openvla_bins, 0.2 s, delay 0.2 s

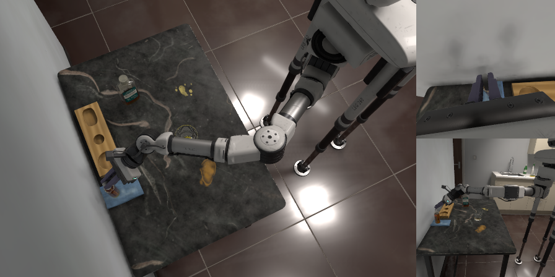R -332 146 1226, -68 62 39, -55 -78 28, 12. Base. Camera 2102, 2 -34 -94

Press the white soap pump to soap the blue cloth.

128 127 124 128 128 128 1 128 128 128
